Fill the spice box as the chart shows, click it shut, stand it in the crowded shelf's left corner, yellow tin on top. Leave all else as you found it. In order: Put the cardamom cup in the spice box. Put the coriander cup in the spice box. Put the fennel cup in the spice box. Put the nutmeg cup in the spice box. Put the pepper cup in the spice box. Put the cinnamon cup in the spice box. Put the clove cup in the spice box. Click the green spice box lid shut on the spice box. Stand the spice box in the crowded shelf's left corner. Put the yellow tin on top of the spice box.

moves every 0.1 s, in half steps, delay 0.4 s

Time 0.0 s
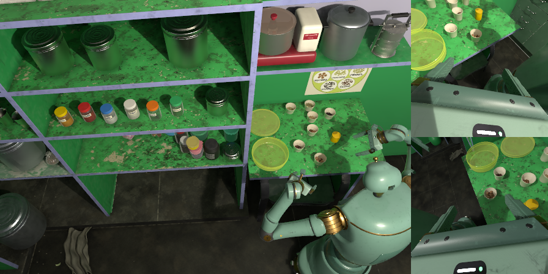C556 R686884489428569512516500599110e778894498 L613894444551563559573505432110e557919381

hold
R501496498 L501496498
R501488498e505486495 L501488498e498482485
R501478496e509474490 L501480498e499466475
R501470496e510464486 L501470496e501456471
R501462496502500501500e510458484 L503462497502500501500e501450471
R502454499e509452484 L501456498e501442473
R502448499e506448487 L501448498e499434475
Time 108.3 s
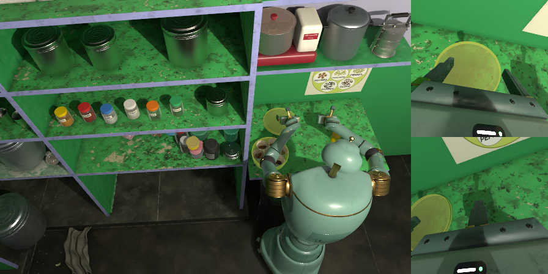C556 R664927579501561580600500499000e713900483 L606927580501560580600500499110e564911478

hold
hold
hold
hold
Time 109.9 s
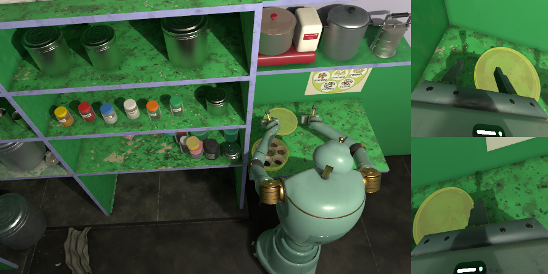C556 R643936588494561579600500507000e696900490 L578934582494560580600500507070e550909473

R489548501 L502552503500500500500
R485532497 L514534501
R482514497 L521516500
R477502497 L522504499
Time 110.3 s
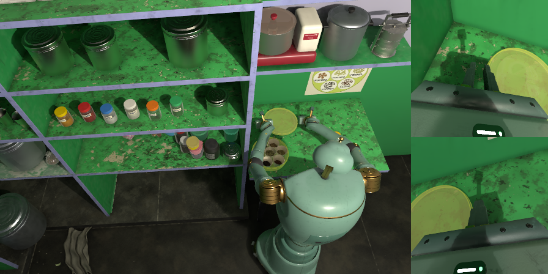C556 R642946593494560579600500507000e688901491 L571943587494560580600500507005e549907475

R482500497 L520502498
L513498499
R489500497
hold
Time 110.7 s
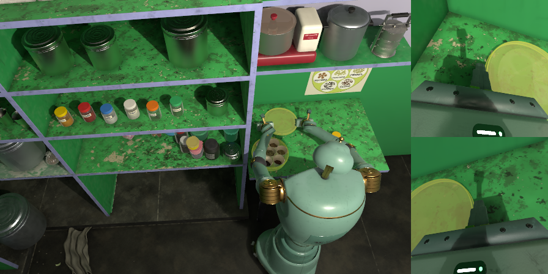C556 R639952593494560580600500507000e683902491 L574950587494560580600500507000e553906476

hold
R487472498 L512472500
R486442496 L514442501
R486418496 L514420501
R486414492 L515414494
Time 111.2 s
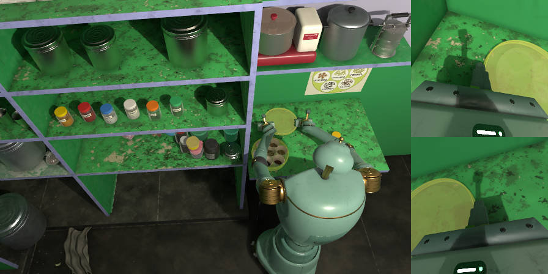C556 R638952593495560580600499507000e681902491 L575950587493560580600501508000e555905476

R482422476499492503500 L513422470501498497500
R478438457499486503500 L509440439501492497500
R474464439499482503500 L509466412501488497500e487562450
R472484426500480504500 L507486395501486497500e496572436
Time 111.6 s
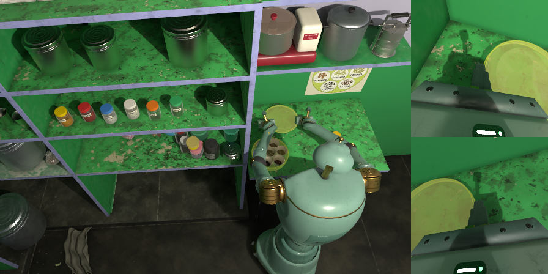C556 R639943593496560580600499506000e685900492 L575941588492560579600501508000e552905476

R466496420500478504500 L503496388501486495500
R461498419500478504500 L498498388502484496500
R454498420498478504500 L493500391501484497500
R450500420498478504500 L489500391501486497500
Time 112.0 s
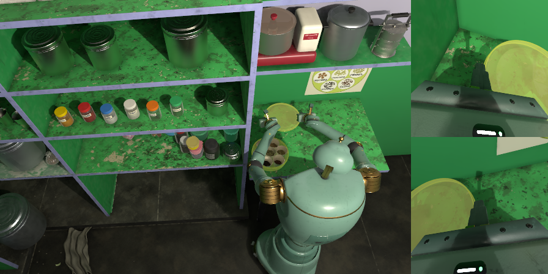C556 R637931585492560579599498512000e693899491 L574929576487560579599502515000e548912470

R445500421498480504500 L484498396501486497500
R442498423498480504500 L482498400501486497500
R439498426498480504500 L480498405501486497500
R438500427498480504500 L478500409501488497500
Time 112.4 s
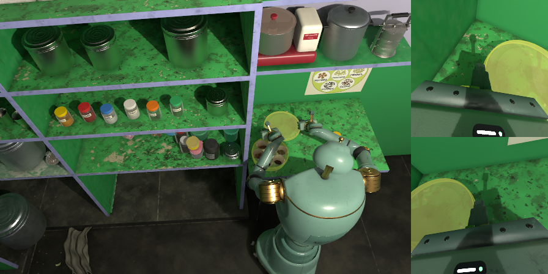C556 R633930570481560578597498525000e702903486 L571929553477560577596501528000e547926455

R438500432498482504500 L477500416501490497500
R436500433498482504500 L476498422501490497500
R435498436498484504500 L473498425501490497500
R436498437496484505500 L475500429501490497500
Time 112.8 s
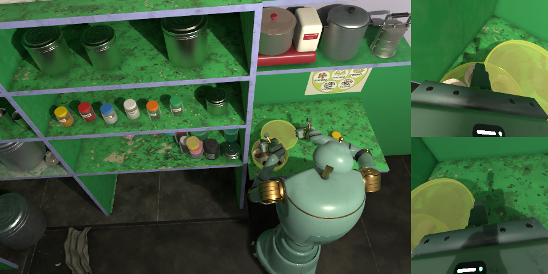C556 R624930556473560575593498536000e704906483 L565929531468560574592501539000e548934439

R439498442496484505500 L479500436501492497500
R448500449498486504500 L485498449501494497500
R463500464 L495498471
hold
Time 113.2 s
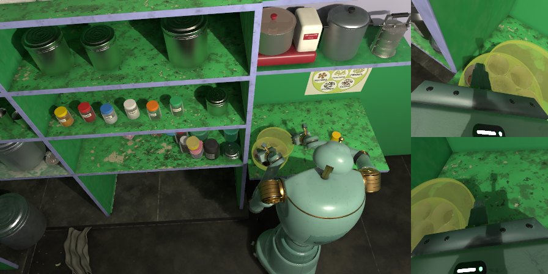C556 R614931544466560572590498544000e701909482 L557929514461560570588502547000e547938425

L511500503501502495500
hold
hold
R484516484 L511516499
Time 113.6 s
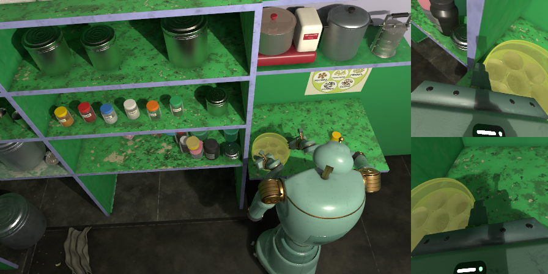C556 R606931536461560570587497550000e697911482 L552929502457560567585502553000e545939415

R483532482 L510534497
R483532482 L508536498
R482526485 L509528500
R486522487 L512522500
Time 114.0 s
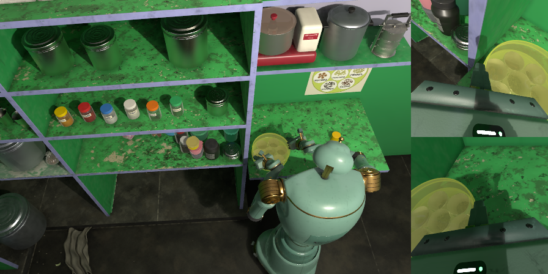C556 R606931536461560570586498550000e697911482 L552929502456560567585502553000e546939415

R486522487 L513522502
R486520487 L511522503
R486520487 L511520503
hold
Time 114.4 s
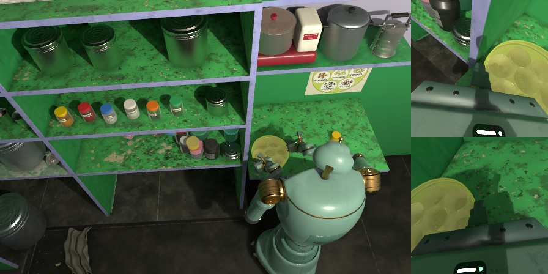C556 R605937535461560570586498550000e697913480 L551935501457560567585502553000e541938411

L511514503
R486512487
L511512503498504497500
hold
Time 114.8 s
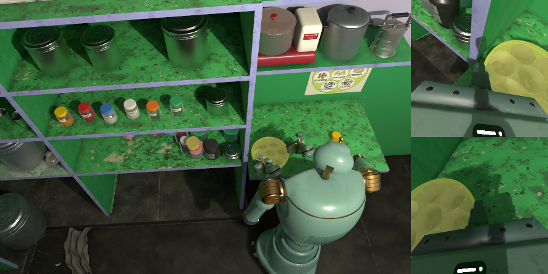C556 R605940535461559570586498550000e697914479 L551938501456559568584501553000e539937410

R486510487 L511510503
R486500487 L511500503
R486488487 L511488503
R486476487 L511476503
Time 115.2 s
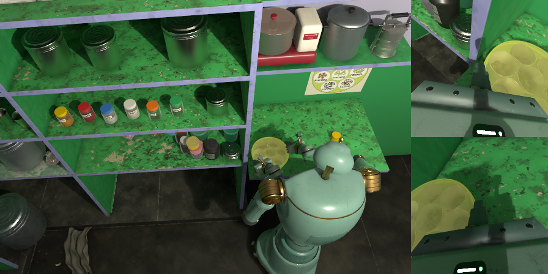C556 R605940535460559570586498550000e697914479 L551939501456559568585501553000e538937409

R486468487e495496503 L513470502
R488478486e496500500 L513480502
Re497502499
L512496505
hold
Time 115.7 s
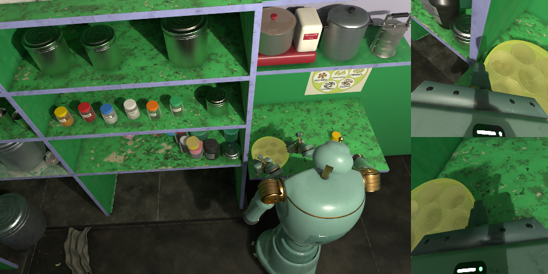C556 R605939535461560570586498550000e697914480 L551937501457560567585502553000e540938410

hold
hold
R485486490e497486502 L513488502e506492499
R485472490e500464504 L513474502e510478497
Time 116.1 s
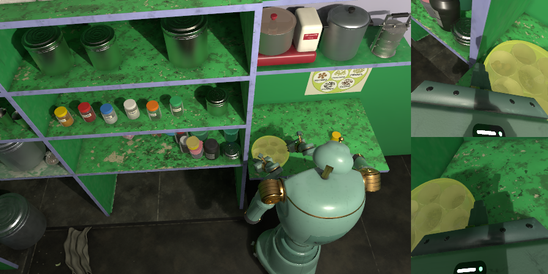C556 R605936535461560570586498550000e697913480 L551934501457560567585502553000e541938411

R486456487e500446504 L513458502e510464497
R487444485e500440504 L513448502e512458500
R485440486e500438504 L511442503502504496500e513458502
R486450487e499444503 L512450505e508458502
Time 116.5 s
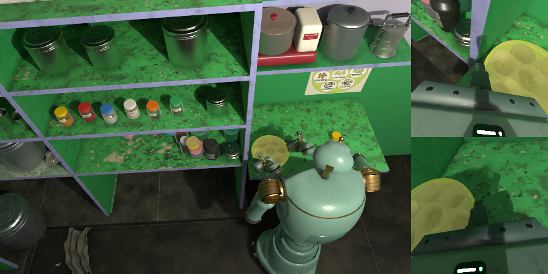C556 R605936535461560570586498550000e697912480 L551934501456560567585502553000e542937411

R486456487e498448501 L514454504e505458501
R486454487e498448501 L514456504e504458500
R486454487e498448501 L514458504e504458500
R486458487e497450499 L512460505e502458499
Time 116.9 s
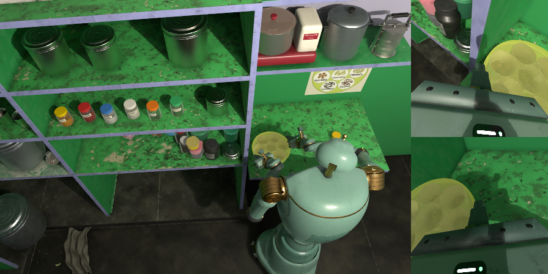C556 R605925535461560570586498550000e697900481 L551923501457560567585502553000e544929411

R486462487e497450499 L511460503e502458499
R484468488e497452499 L513468502e498458497
R486482487e497466499 L514482504e497470495
L512494505
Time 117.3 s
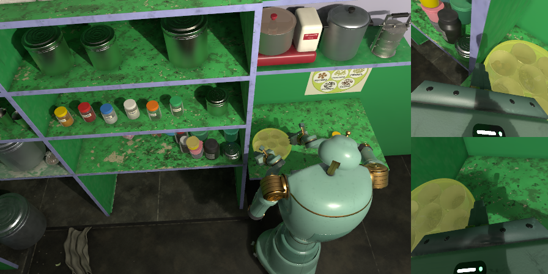C556 R606915535461560570586498550000e698888481 L551913501457560567585502553000e545920411

hold
hold
hold
R486514471 L514514485
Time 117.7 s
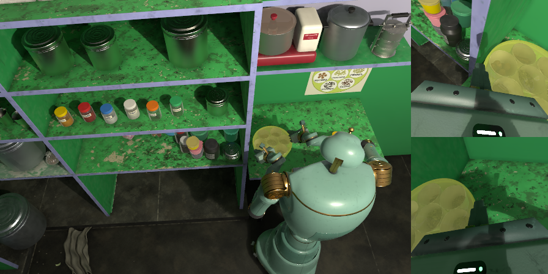C556 R606910535461560570586498550000e698879481 L551908501457560567585502553000e545912409

R487532452 L513532467
R488546438 L514546455
R488550435 L515550450
R488554435 L515554450
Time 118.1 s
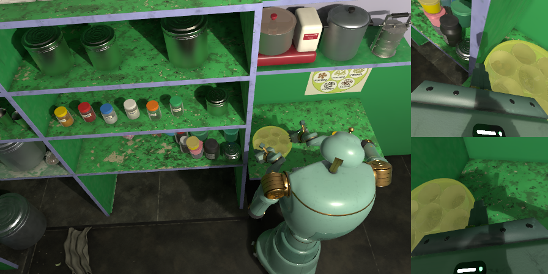C556 R606910535461560570587498550000e698879481 L551909501457560567585502553000e545912409

R488554435 L514554448
R488552435 L514554448
R488554435 L512554449
R488552442 L513552458
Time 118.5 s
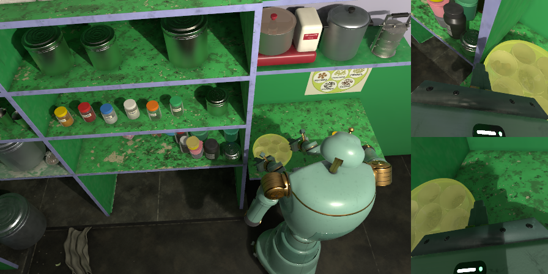C556 R606921525461560570586498550000e699885476 L552919491457560567585502553000e539910398

R488550454 L512548468
R487542469 L512542481
R489530481 L509532492
R500514493496498505500 L499516494
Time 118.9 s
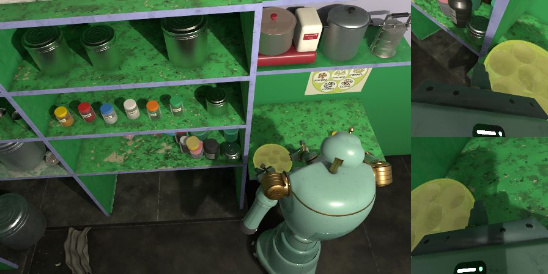C556 R606933514460560570586498551000e700891469 L552931480457560568585502553000e533906387

R513502502 L487500489
R524484509 L477484483
R525462516 L475462484
R518452511 L482452489
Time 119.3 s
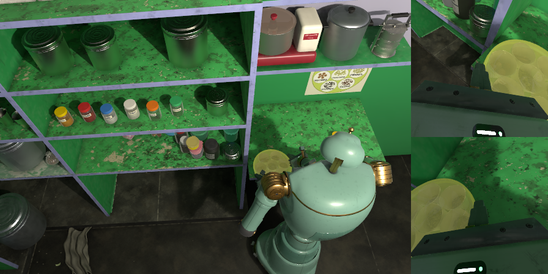C556 R606940510460559570586498551000e699895465 L552939477457559568585501553000e530904383

R509454504 L492456493
R503472501 L496472498
hold
hold
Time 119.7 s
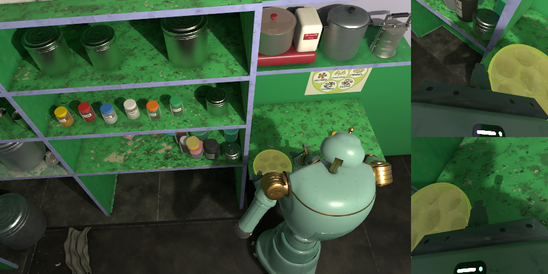C556 R610936512459560568586500552000e704892466 L548934474459560568586500552000e525901380

hold
hold
hold
hold
R498500501
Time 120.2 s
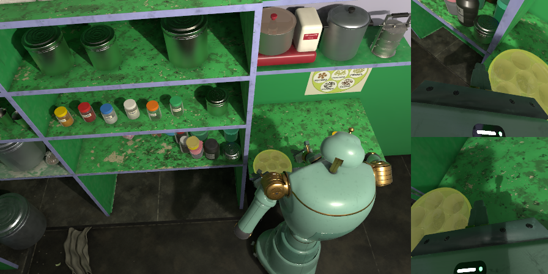C556 R611931512459560568586500552000e705890468 L547929473459560568585500552000e525900379

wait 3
R515498503502502499540 L505498501503500494540
R533498506502504499540 L511496503506500487540
R550498511500508500540 L517492506511500480540
R561498514501512502540 L521490509516500475540
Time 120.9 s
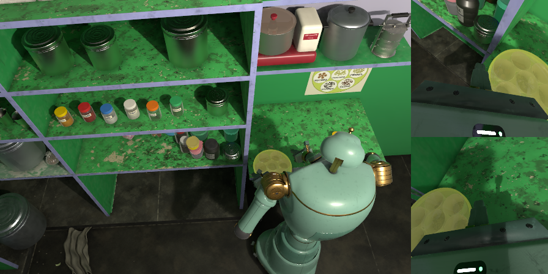C556 R611931513459560568586500552000e705890468 L547929473459560568585500552000e525900379

R569500516503514501538 L524490509518500471540
R573500516503512501500 L526490508519500468523
R573500516502512499500 L526490508521502467500
R573498516502514499500 L524488509519502468500
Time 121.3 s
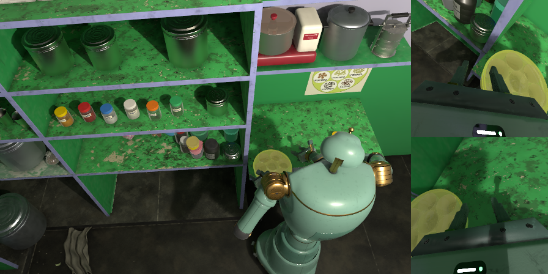C556 R618931514462560570588500548066e710889467 L550928474465560572585487552063e524899378

R573498516503514501500 L524488509519500468500e482486497
R573498516503514501500 L526488508519500468500e486488496
R571500515502514499500 L526490508519500468500e491490492
R571500515502512499500 L523488508519500468500e496494489
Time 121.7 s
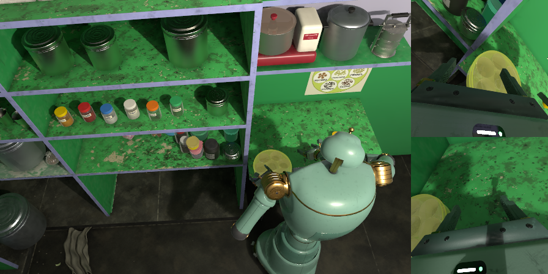C556 R634931518468559574592500540090e720886462 L555926476479555580579461548100e521896377

R573498516503512501500 L523488508519502468500e500494488
R573498516501514502500 L525486507519502468500e505496485
R573498516500514500500 L525486507519500468500e511500487
R573500516502514499500 L523488508519500468500e515502487
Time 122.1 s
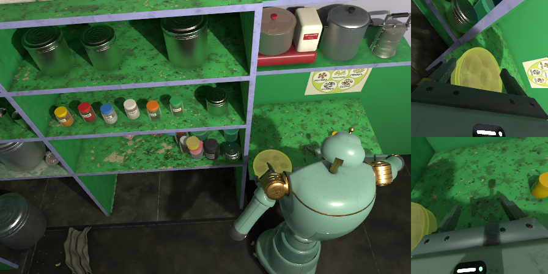C556 R649931521476558578595499530090e728881458 L560924478490547588567438541100e518894375

R573498516503514501500 L521486509519500468500
R571498515503512501500 L523486508519500468500
R572498514502512499500 L523486508519500468500
R572500514502514499500 L522486506520500470500
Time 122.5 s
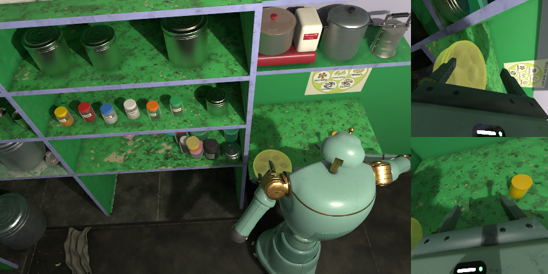C556 R663931524482557580598500522090e736875454 L565921480499537593552421532100e519894373

R573500516502514499500 L522486506520500470500
R572498517501512502500 L522486506519500468500
R568498514501512502500 L519488505515500470500
R563498513502512499500 L517488506515502473500
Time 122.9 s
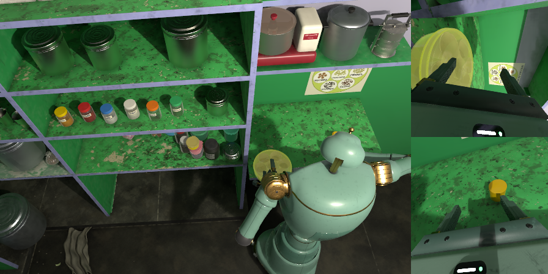C556 R680930528491556583599500512090e742870450 L570918482507521598529406518100e525895369

R547500510502510499500 L514490504512502481500
R532500507 L508494502509500488500
R517498502
R507498500500502500500 L500498500501500497500
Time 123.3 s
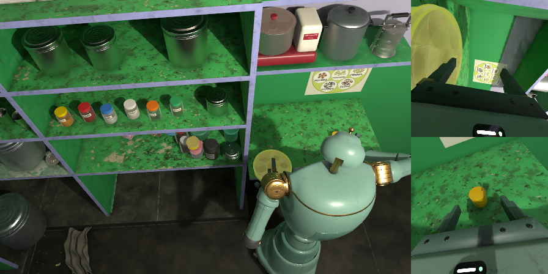C556 R695930531498555584600500502090e746865446 L574915483510506599508400505100e534897366

hold
hold
L500500500
hold
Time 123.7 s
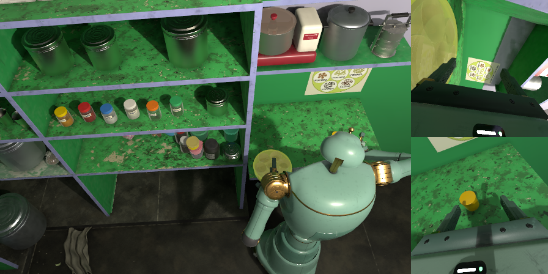C556 R701930532501554584600500499090e747863445 L576914484510500599500400500100e533898369

B499498503
B496493510
B493487520
B489480530
B486473538
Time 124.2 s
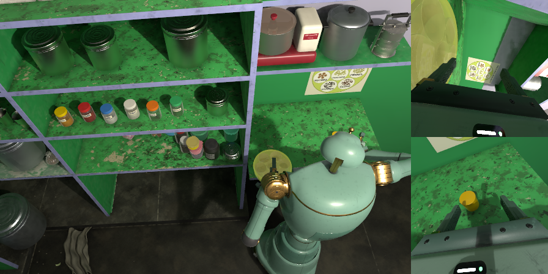C556 R701930532501554584600500498090e747863445 L576914484510500599500400500100e533898369

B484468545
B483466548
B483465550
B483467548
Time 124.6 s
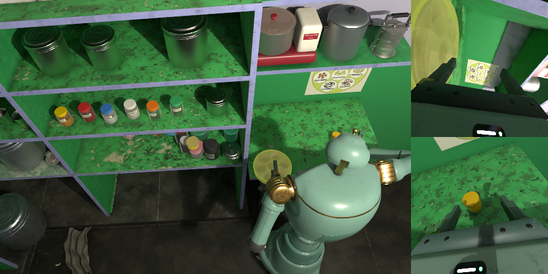C556 R699930535496554584600500505090e750863450 L577914478504500600500400500100e540898362

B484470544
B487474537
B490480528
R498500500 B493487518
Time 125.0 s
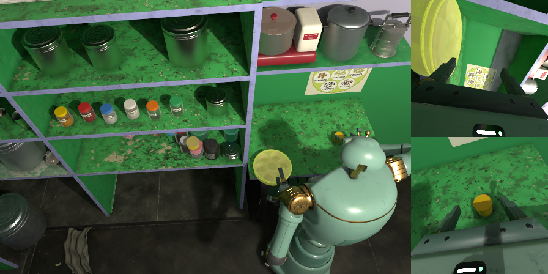C556 R695930540484554582598500519090e757863462 L583914466490500599500400500100e562898346

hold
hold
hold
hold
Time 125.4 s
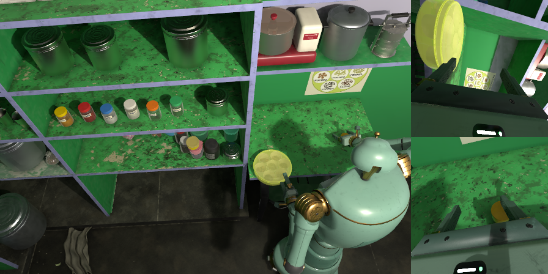C556 R692930543476554580596501529090e762863473 L588914458480500598500400500100e580898336

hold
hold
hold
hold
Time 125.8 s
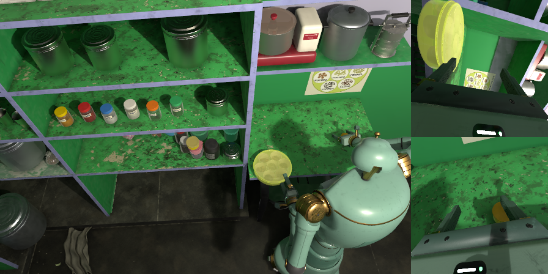C556 R692930543475554580596500529090e762863474 L587914458479500598500400500100e582898335

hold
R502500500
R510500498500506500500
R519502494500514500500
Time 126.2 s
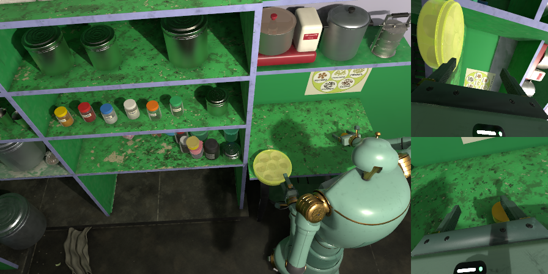C556 R692930543475554580596500529090e762863474 L588914458479500598500400500100e582898335

R529504492500524500500
R539506490500530500500
R543506489500532498500
R541504489500530498500
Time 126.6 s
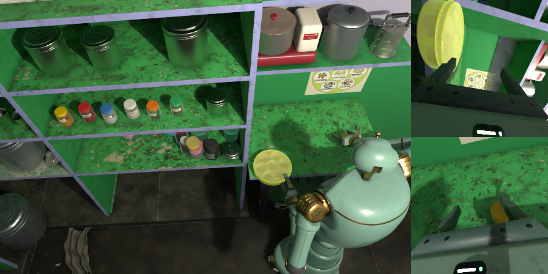C556 R693930542478554581596501526090e763863474 L588914458479500598500400500100e582898335

R529504492500522500500
R519504494500514500500
R508500498500508500500
hold
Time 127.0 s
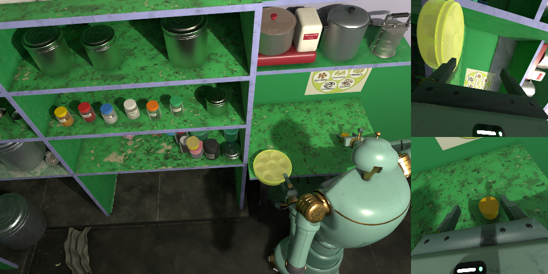C556 R701931540495554584600500505090e763865472 L588914458479500598500400500100e582898335

R500500500
hold
L500504500
R500508502 L498524500
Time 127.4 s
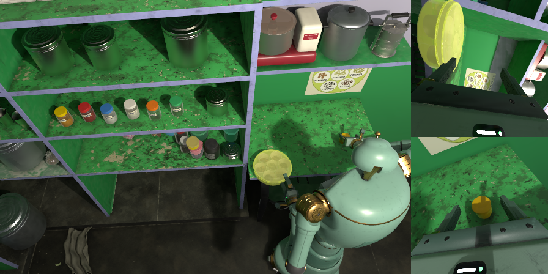C556 R705932539503554584600500496090e762866472 L588914458479500598500400500100e582898335

R499518506 L498548502
R500526508 L497572505
R500532512 L495590507
R501536514 L495598507
R501538516 L496594511
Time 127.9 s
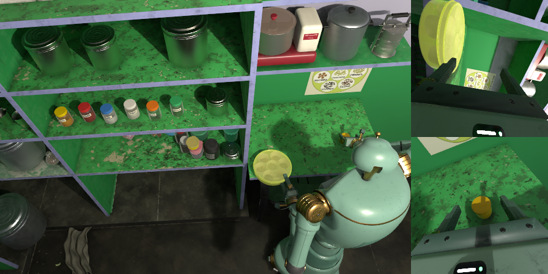C556 R705932540503554584600500496090e762867472 L588917458479500598500400500100e581899336

R499534516 L493570526
R499528516 L491542543
R501524516 L490518549
R501520514 L489506547
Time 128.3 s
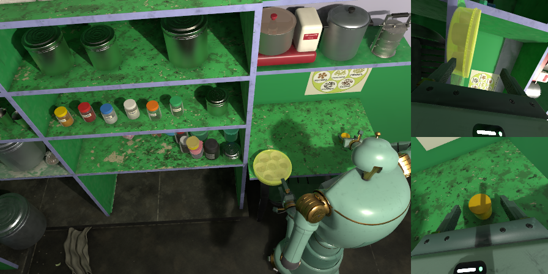C556 R705939542503554584600500496090e759870472 L587934459479499598500400499100e578903344

R500516512 L489502545
R500512510 L490500539
L495500524
hold
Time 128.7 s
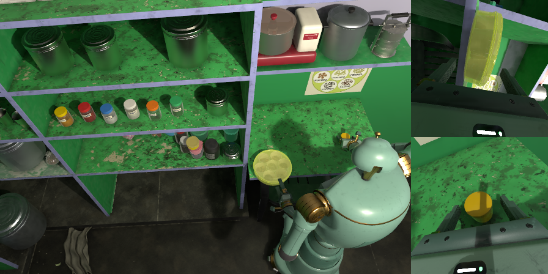C556 R705945545503554584600500496090e756874473 L586944466479499598500400499100e578907354

hold
L500498498
R502500500500500500460 L500498500500500500460
L500500500500500500460
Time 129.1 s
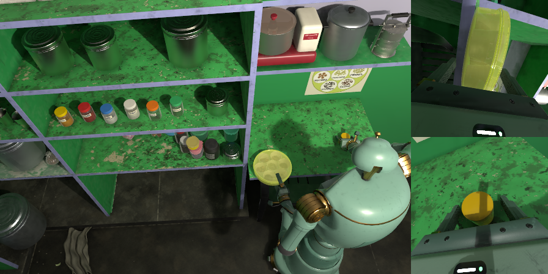C556 R705949548503554584600500496090e754876473 L583945475479500598500400500100e578909360

L500500500500500500460
L500498498500500500487
hold
hold
